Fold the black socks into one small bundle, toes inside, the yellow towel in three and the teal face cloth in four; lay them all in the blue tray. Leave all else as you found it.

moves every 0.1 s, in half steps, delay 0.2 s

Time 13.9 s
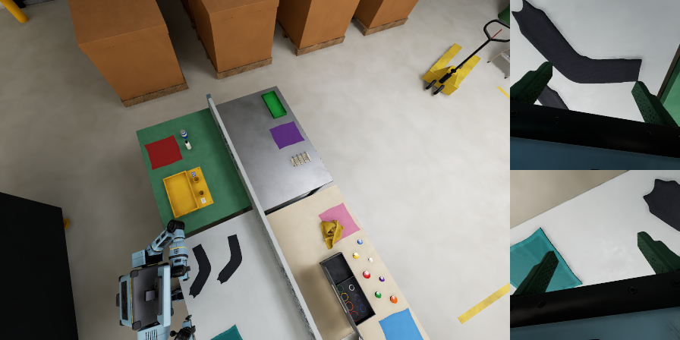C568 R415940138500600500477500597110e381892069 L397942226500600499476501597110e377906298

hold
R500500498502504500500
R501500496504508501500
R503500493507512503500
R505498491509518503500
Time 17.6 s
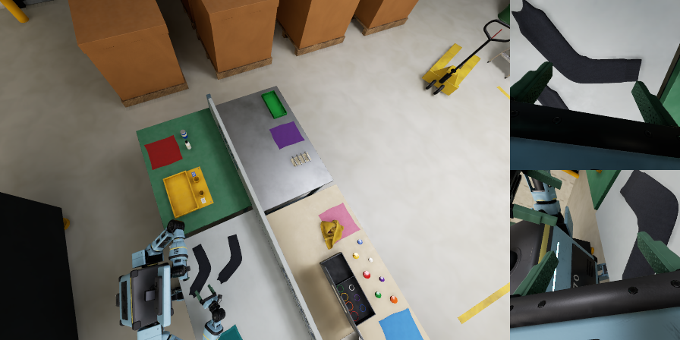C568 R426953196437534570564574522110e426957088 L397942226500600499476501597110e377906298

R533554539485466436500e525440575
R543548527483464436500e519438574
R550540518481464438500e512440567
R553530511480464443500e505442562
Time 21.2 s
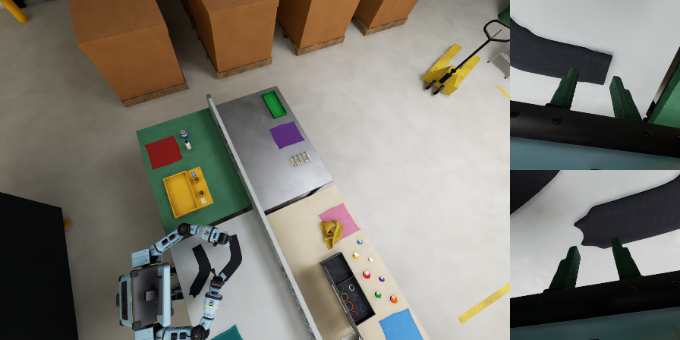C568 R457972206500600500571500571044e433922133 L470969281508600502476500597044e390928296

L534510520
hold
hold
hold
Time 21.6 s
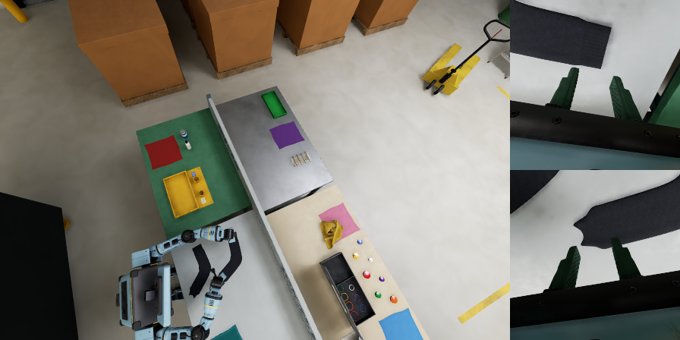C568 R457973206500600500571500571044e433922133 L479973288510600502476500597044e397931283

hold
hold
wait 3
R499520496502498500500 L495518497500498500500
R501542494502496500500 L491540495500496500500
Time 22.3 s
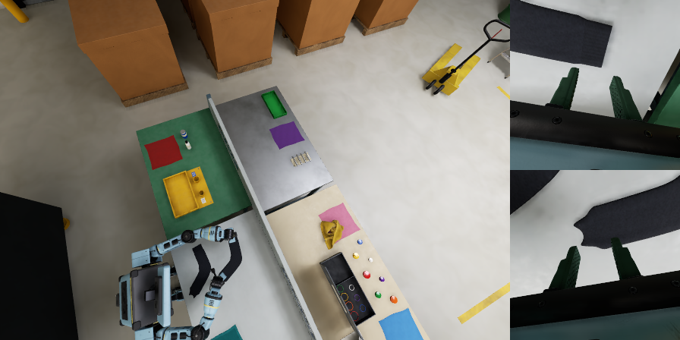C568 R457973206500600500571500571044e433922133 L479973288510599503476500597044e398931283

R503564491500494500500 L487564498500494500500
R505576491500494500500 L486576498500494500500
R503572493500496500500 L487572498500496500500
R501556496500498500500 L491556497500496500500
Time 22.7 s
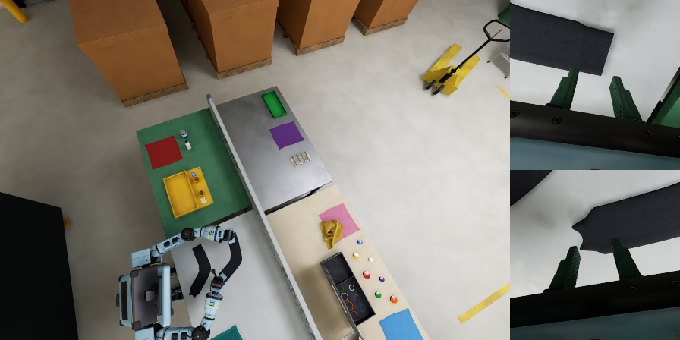C568 R457979205501600501569499572044e434926131 L478978287510599503474500597044e395935289

R500536498500498500500 L495536497
R500522500500498500484 L500522498498500500484
R505514503 L503510493
R510514510498500502490 L505506485500500502469
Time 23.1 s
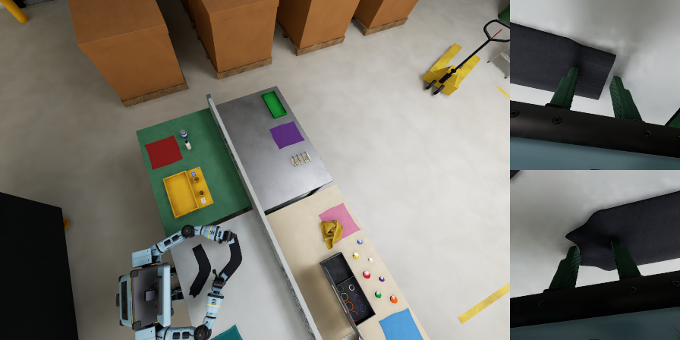C568 R458993204501600501567499574044e435933129 L475993287510599504471500596044e393941294

R512514512498500502490 L507506483
R512514512500500500490 L506506487
R510514508500500500490 L505506491
R503514504498500502492
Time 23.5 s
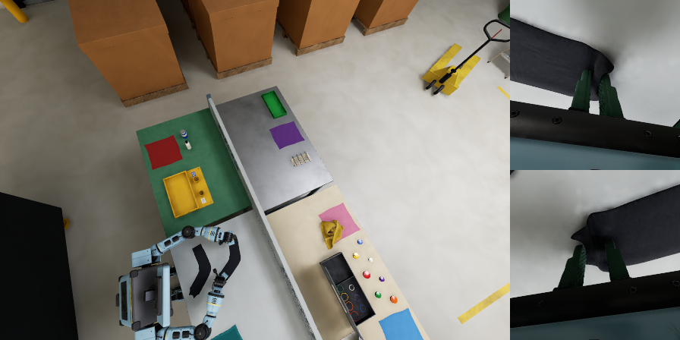C568 R459993205501600501567499575028e435933132 L476993284510599503471500596013e394941292

hold
R500514500498500502494 L502506500500500500494
R500514500498500502494 L502506500500500500494
L502506500500500500494
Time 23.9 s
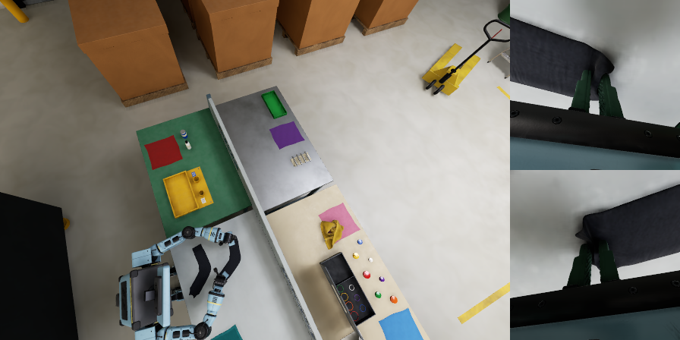C568 R460993207501600501567499575012e435933133 L476993283510599503471500596013e395941291

hold
hold
hold
hold
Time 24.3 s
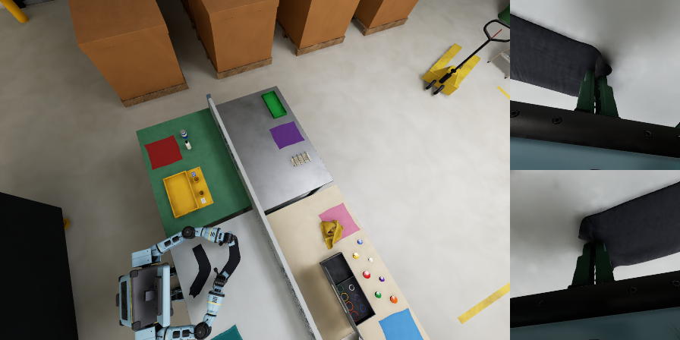C568 R460993207501600501567499575004e435934133 L476993283510599503471500596004e395941291

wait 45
R493494495e500490498 L494488499
R486470492498498500500e496474490 L485464495e489476516
R478434490 L472434493500498502500
R469410487500496500500 L459412489500496502500
R460414483500494502500 L447418485498494502500
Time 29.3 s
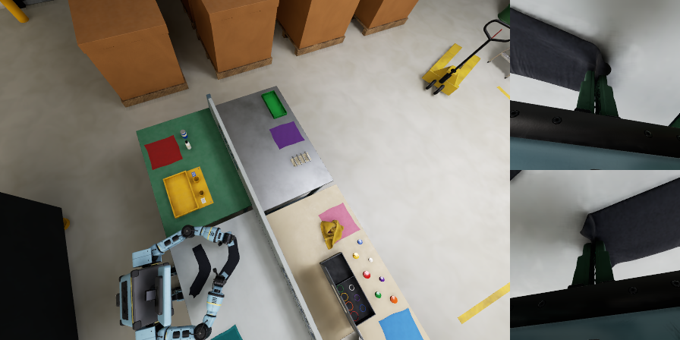C568 R458988206501600500566499575004e435931132 L474988282510599503471500596004e393939293

R454422482500492500500 L438424482498492502500
R447432477500492500500 L429434480499492504500
R441440474498492500500e487462470 L421440477499492504500
R436458473498492500500e487468470 L415456476499490504500
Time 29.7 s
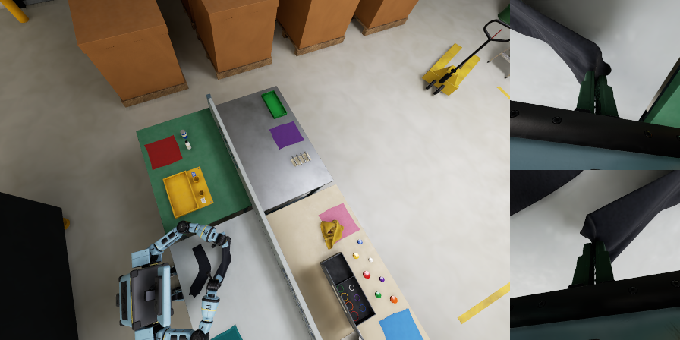C568 R449970202501600501562499578004e433922127 L462971278509600503466500594004e387930300

R430476472500490502500e488476466 L408476475499490504500
R428492470500488502500e492490465 L404492474499490504500e456490540
R427502468500488500500e494496467 L404504472499488506500
R430522470498490500500e497502470 L406522472497490507500
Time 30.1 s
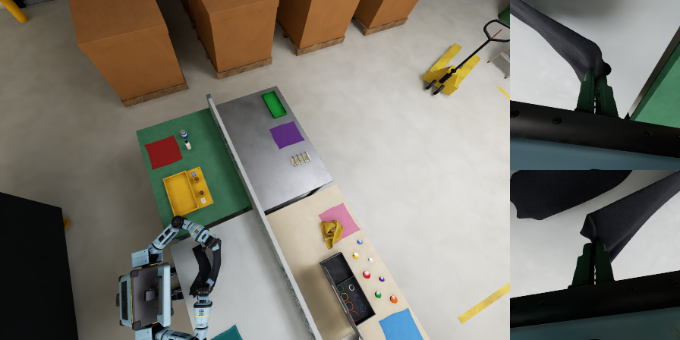C568 R435962196501600501557499582004e430915119 L443963273506600503460500591004e378926309

R432538471498492502500 L410538473497490505500
R436550473500492502500 L414550474497492505500
R439556474500494502500 L419558476499494504500
R443562475500496500500 L425564479499496504500
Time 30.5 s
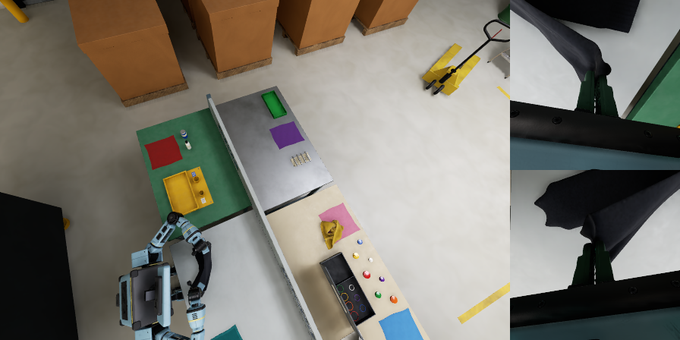C568 R419968189501600500550499586004e429915113 L423968267503600502453500588004e368927317

R450566478e506520497 L434568481e471524517
R461562485e506520501 L449564485498498502500
R472554489e507522505 L463556488498498502500
R483542493e507522505 L476542492498500502500
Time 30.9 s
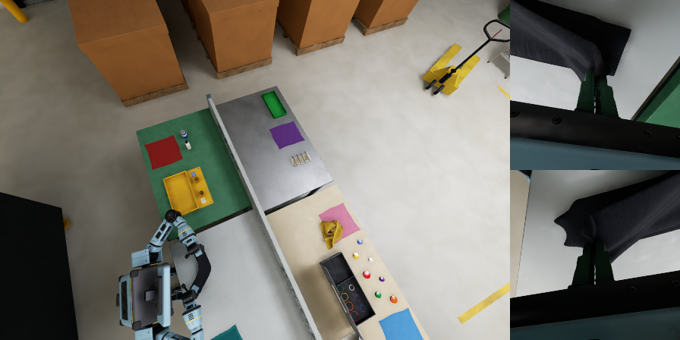C568 R408981184501600500548499588004e430920110 L408982262501600501451500587004e361933322

R489528496e505514503 L485530497
R493514497500500502500 L494514499
hold
hold
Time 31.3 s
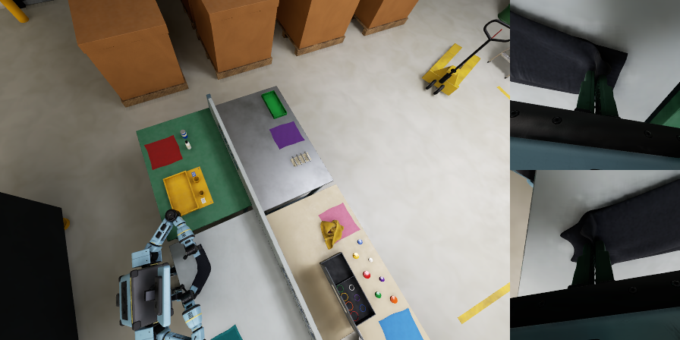C568 R404990183501600501548499588004e432924111 L403990260500600500450500587004e359937324

L500500500
hold
hold
L500502500
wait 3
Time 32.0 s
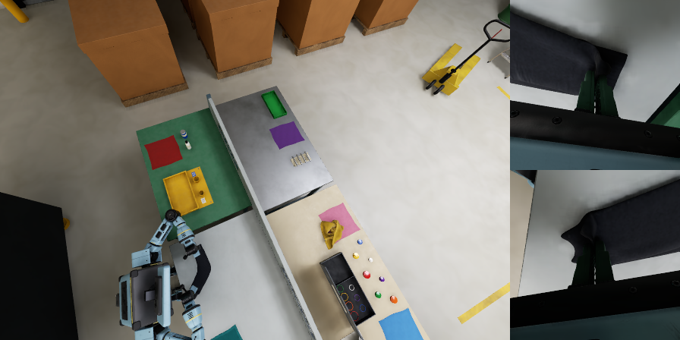C568 R404990182500600501548499588004e432924111 L403990260500600500450500587004e359937324

R497500492504500497527 L500500500500500500514
R491498485507500495540 L500500500500500500531
R489496482509500494540 L500500500
R491498483509500494540 L500496500
R494508489506500497540 L500482500
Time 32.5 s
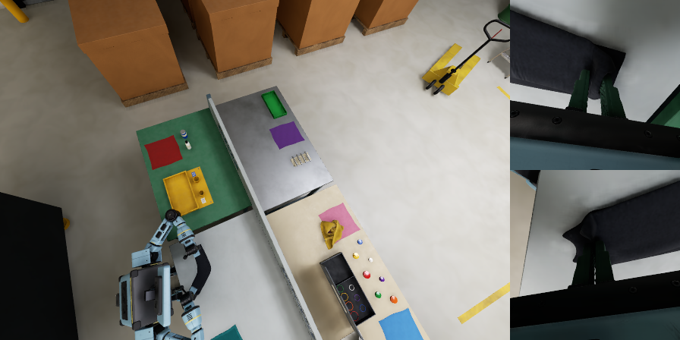C568 R403989181502600503548496588004e431924108 L403990260500600500450500587024e359937324

R499516496502500500540 L500468500
R500520500500500500540 L500460500
R500520502500500500509 L498460502500500500503
R503512508 L491464516
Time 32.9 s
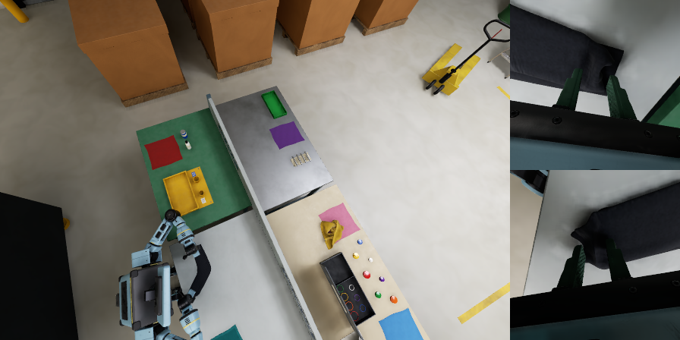C568 R402991178505600508548491587037e431926104 L403987260500600500450500587035e359936324

R509510515500500500490 L485470529500500500504
R511510518502500500490 L482474536
R511510518502500500490 L480476538500500502503
R511510518502500500490 L480474536
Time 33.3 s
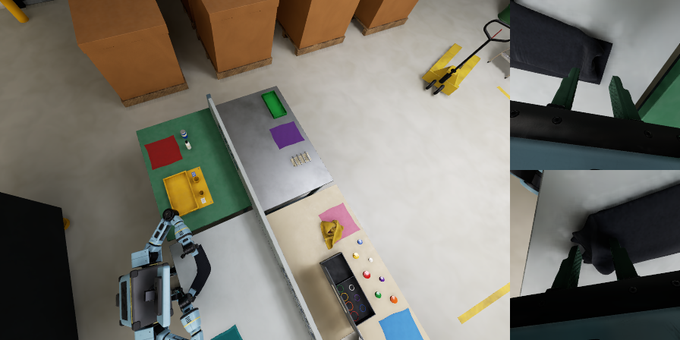C568 R403992180505600507548492587038e431927106 L401979263501600500450500587042e356933325

R509510519502500500490e504500511 L482474536500500500500
R506510513502500500490 L482478536e459494511
R503508506502500500491 L480482536500500500505
R502508502502500502492 L480484534
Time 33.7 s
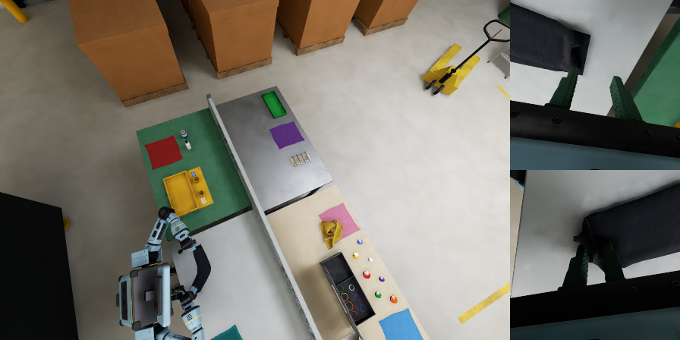C568 R405993183505600507548491587019e432926109 L396973271500600500450500587045e347933328

R500508498500500502495 L483486531
L491490520
L497496507
R500510498 L500500500
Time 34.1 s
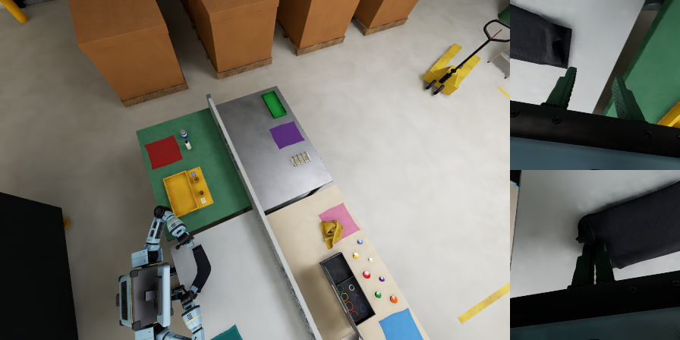C568 R405993184505600508548490587005e432926109 L392969279500600500450500587050e338933330

hold
R500510498498500500490
hold
hold
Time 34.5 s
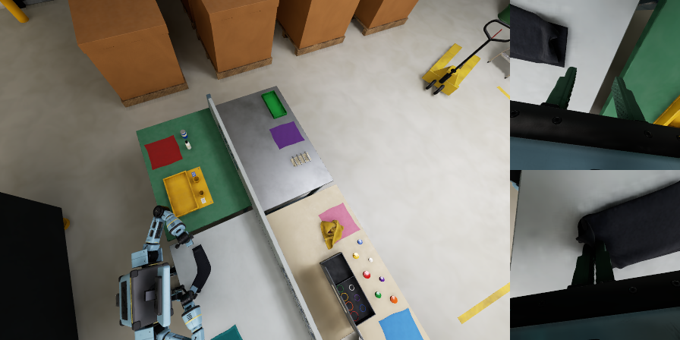C568 R405993184505600509548490587004e432926109 L392969280500600500450500587050e337933331

R501492504492494503500
R504472510487490506500
R509448527483486509500
R513430542481480509500
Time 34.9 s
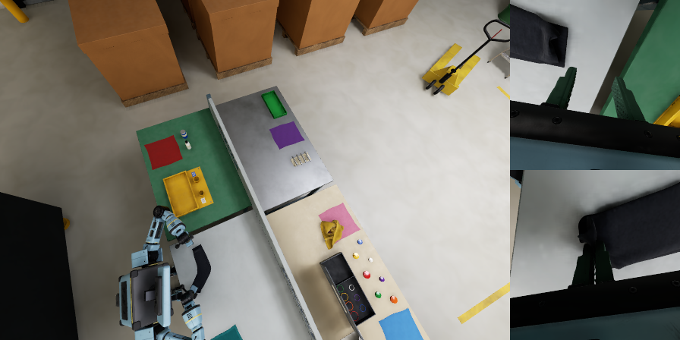C568 R405991185503600505546494589004e432926110 L392969280500600500450500587050e337933331

R519434562485478507500
R522448577489478504500
R526468589490478504500e494486594
R528490592493478505500e491498599
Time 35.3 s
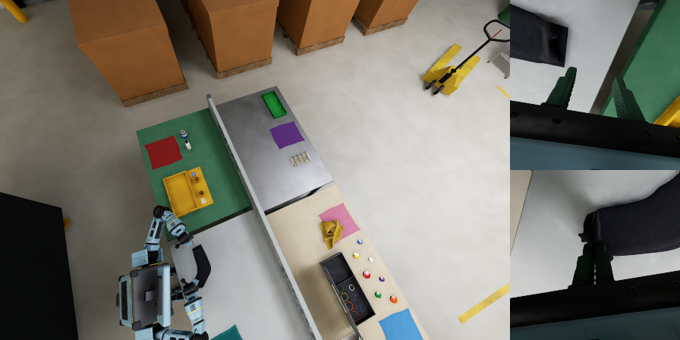C568 R408979193498600494535506593004e432920123 L392969280500600500450500587050e337933331

R528516589493478505500
R526536579493478505500
R519550560492478503500
R513554538494482503500
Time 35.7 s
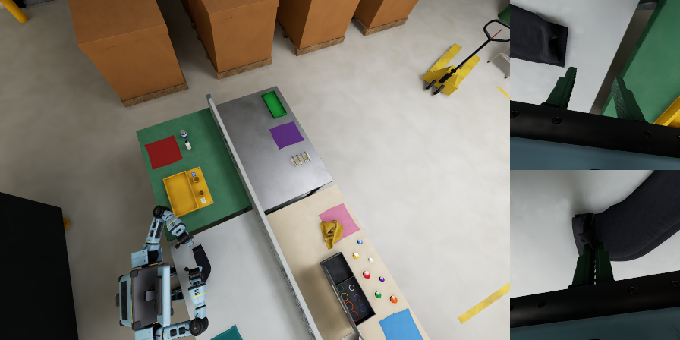C568 R414977215495599486517515597004e430920144 L392969280500600500450500587050e337933331

R508546521496488503500
R504532511498492502524
R501516506
R500506500500498500500
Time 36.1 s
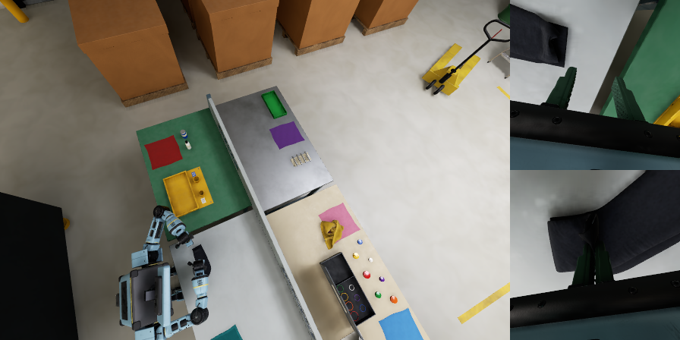C568 R416987223494598481505520598004e429927156 L392969280500600500450500587050e337933331

hold
hold
hold
hold
hold
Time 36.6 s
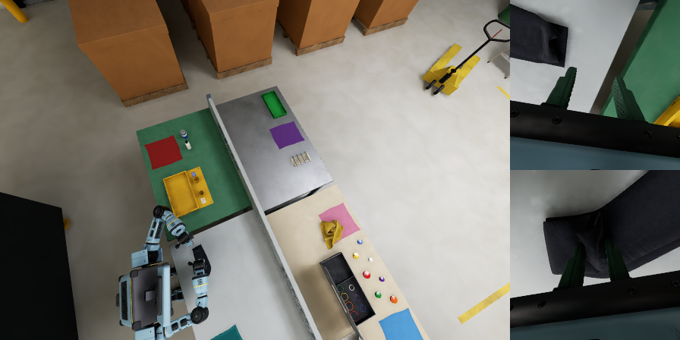C568 R416988223494598481503520598028e429928157 L392969280500600500450500587050e337933331

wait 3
R500498502
R503484508504500499500
R504466513508500499500
R509448515511500496500
R511438506515500495500
R514444473513500496500
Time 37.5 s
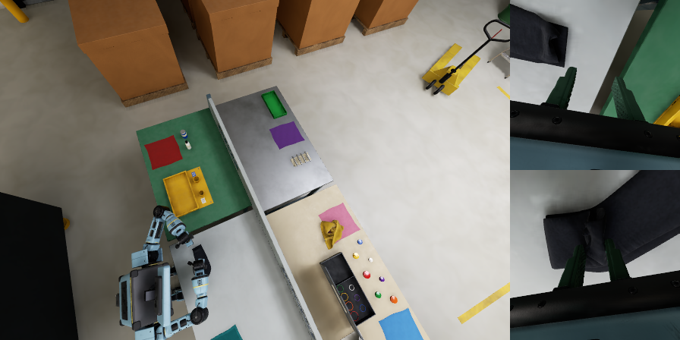C568 R417983225495599485503516599028e428927157 L392969280500600500450500587050e337933331

R517458436511500496500e514470418
R519466413510500496500
R518468405508500497506
R520472405508500499500 L502500498
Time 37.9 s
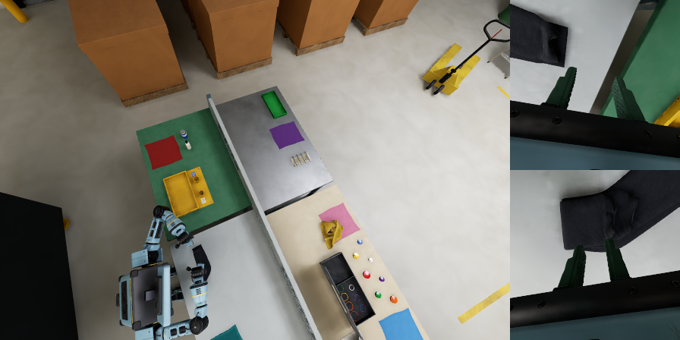C568 R421972216499600494504506600028e430920146 L392969280500600500450500587050e337933331

R524474404506500499511 L505504493
R532482405504500499500 L511510480
R539488408502500500510e488506407 L517514469
R545492407e482506410 L522518464
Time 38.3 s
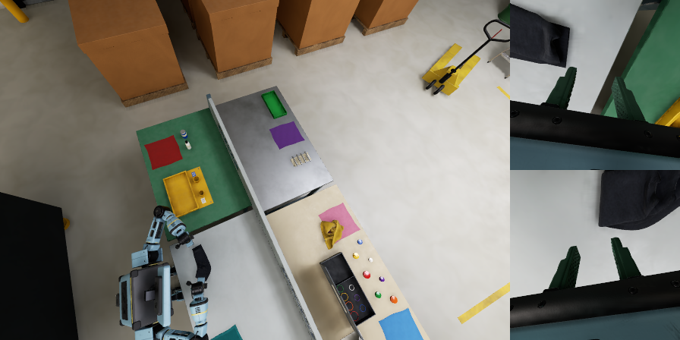C568 R426966196500600500504500600044e432919122 L392969278500600500450500587050e338933330

R547494407498500500511e479510416 L524520461
R547496409e478518421 L523520459
R546494413e475516429 L521518460
R536494427e476510441 L518514466
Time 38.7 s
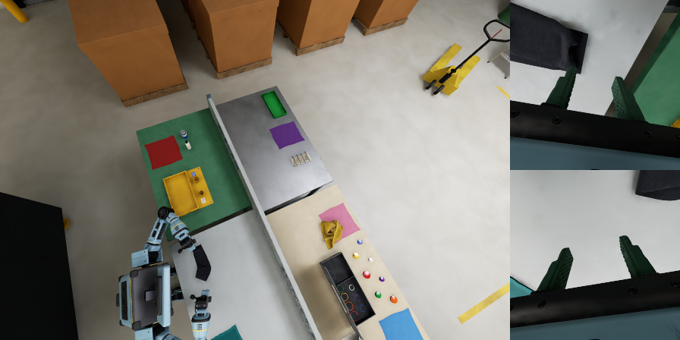C568 R435964175500600501504499600065e428921101 L397974270500600500450500587050e347932328

R525496447 L512510478
R514498473 L506506489
hold
hold
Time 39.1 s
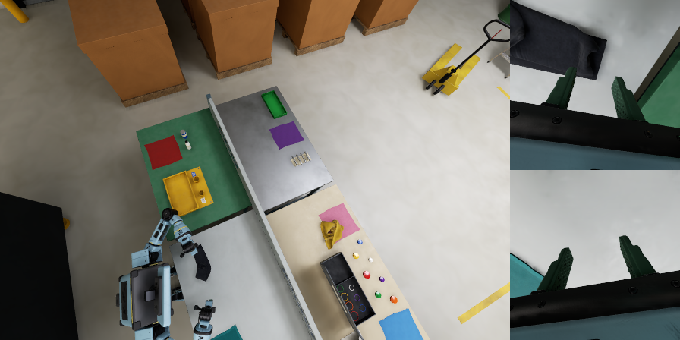C568 R442963161500600501504499600065e424924088 L401976264500600500450500587050e355932325

hold
L500516498498500498504
L501534496493498497506
L501552496491498495500
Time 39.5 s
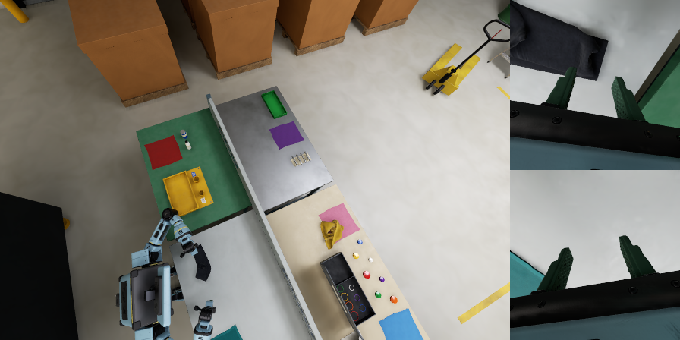C568 R443963161500600500504500600065e423924088 L401977264500600500450500587050e355932325

L499562496491498493500e481526509
L499556496493498495500
L501542496
L500528498
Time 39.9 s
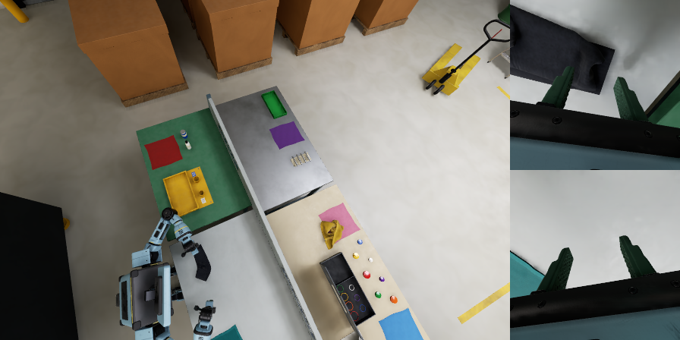C568 R443963161500600500504500600065e423925088 L401988263504600494449507586056e352937327

L502518498498500500478
L505510491
L513508480498500498464
L516506475
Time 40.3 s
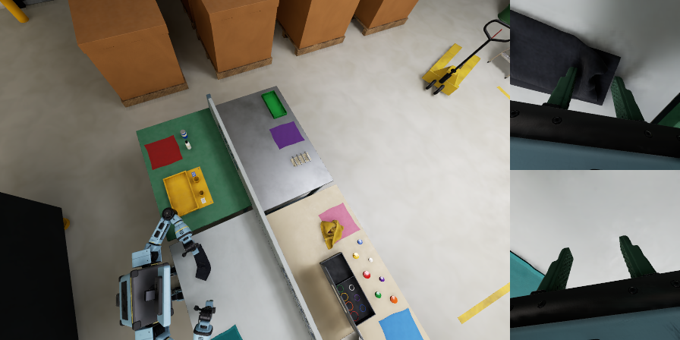C568 R442963161500600500504500600065e424925088 L401993263504600493449508585040e352940327

L513506480500500500480
L506508487
hold
L500508498500500502500
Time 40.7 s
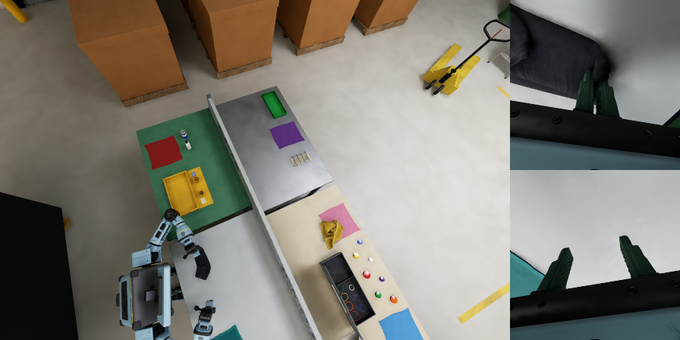C568 R443963161500600500504500600065e424925088 L404993258505600492449509586006e356940325

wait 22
L500506500
L501492496507504503500
L503474491513508506500
L505450483518512509500e553456466
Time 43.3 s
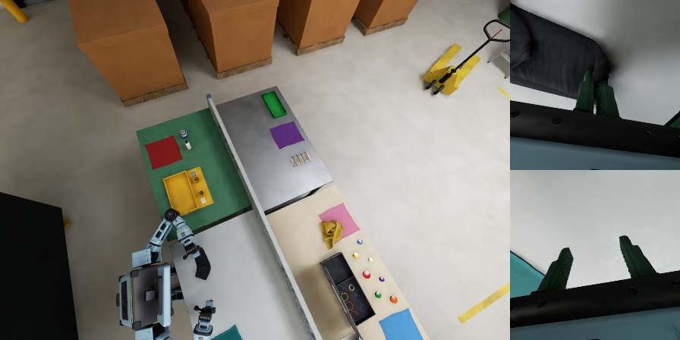C568 R443963161500600500504500600065e424925088 L404993258505600492449509586006e357940325

L506432475522516510500
L510426462522518510500
L515430449518518509500
L519440436516520507500
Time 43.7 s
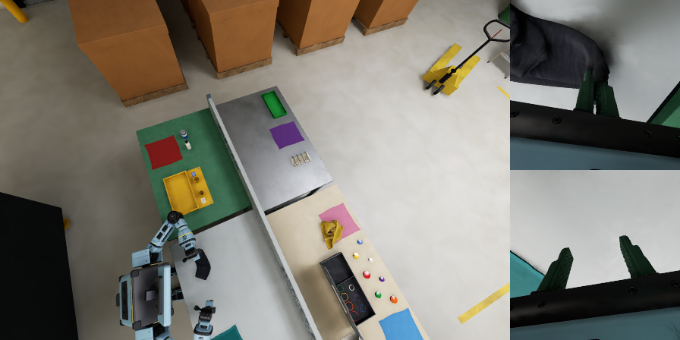C568 R443963161500600500504500600065e424925088 L405983254499600505457495590006e367932318

L521452425514520508500e564440412
L524468419514520510500e558438403
L526486416514520510500e557462399
L524510419514522510500e557490397
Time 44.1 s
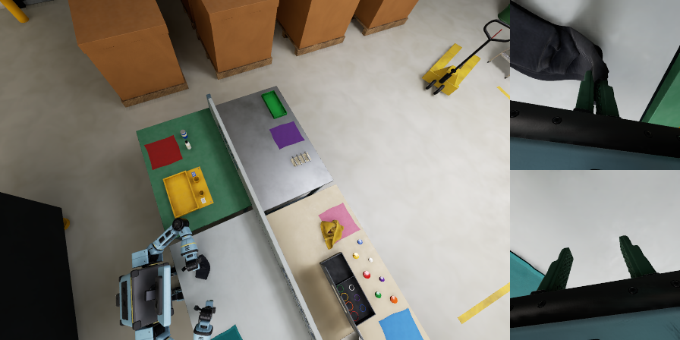C568 R443963161500600500504500600065e424924088 L409970241494598517471482594005e382921302

L523526423514522510500e547490396
L520540438514520510500e533488409
L514548453512518510500
L509552470510516508500
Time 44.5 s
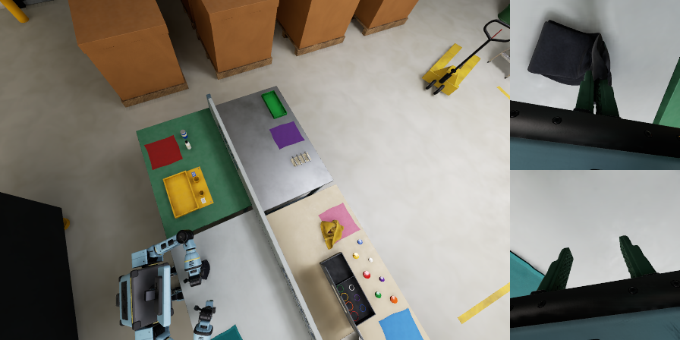C568 R443963161500600500504500600065e423924088 L414970225491596528486471595005e394915279

L507548483507512507500
L504538489505510505500e510512474
L503528493505508503523e504502479
L501512496502504502500e502498487
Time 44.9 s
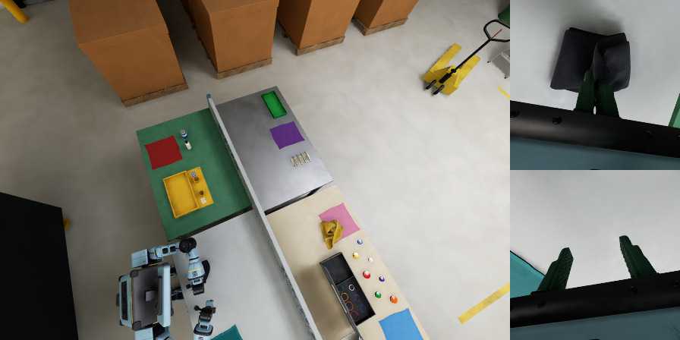C568 R443963161500600500504500600065e423924088 L417981216488592538501462592005e400919267

hold
hold
hold
hold
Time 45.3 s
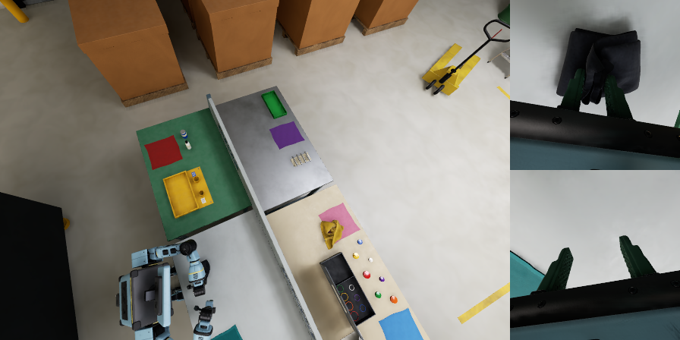C568 R443963161500600500504500600065e423924088 L417985215487591540505460592028e400919264

hold
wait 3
L501486494493500497500
L504470487485500497500
L505450483477500494500
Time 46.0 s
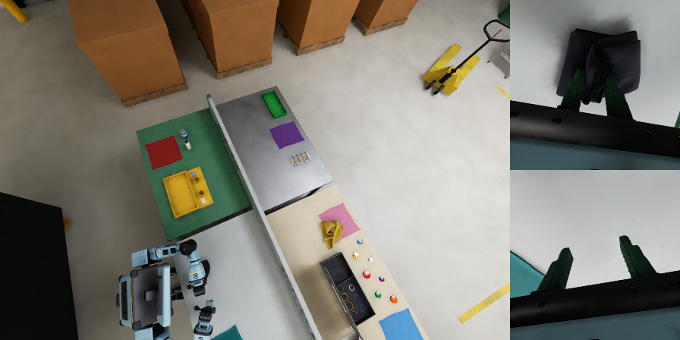C568 R443963161500600500504500600065e423924088 L417985215488591540505461592028e400919264

L506440489472500491500
L502438514472500491500
L500442545474500492500e462480584
L498446567479500494500e453486593
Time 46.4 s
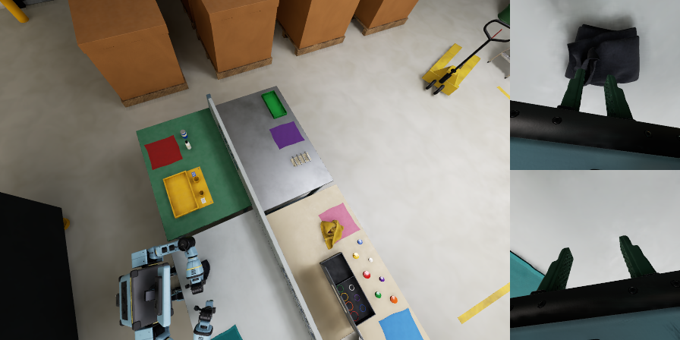C568 R443963161500600500504500600065e423924088 L419973212493597523503477597028e398915270

L495446578481500495506e446494597
R497500505 L496450580483498495500e443500591
R493500516 L495454576486496490517e441500581
R482502538500502500500 L495462566493490485500e444496565
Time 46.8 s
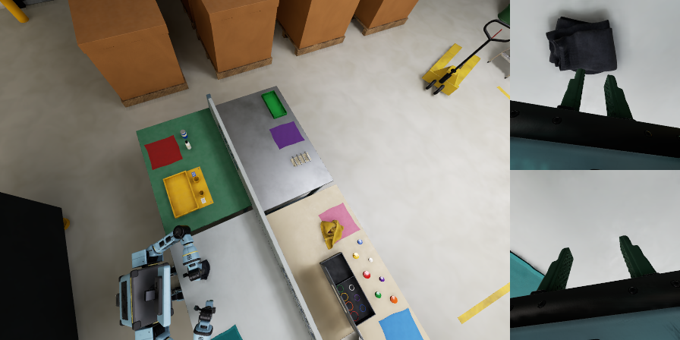C568 R443963161500600500504500600065e423925088 L418963225498600508502492600028e388912290

R470504558500506500503 L494472558501482482528e451492547
R462504572500506500500 L495478552504476479500e454490539
R459502578500506500500 L494478550506476477513e453488535
R457504579500506500500 L494478548506476475500
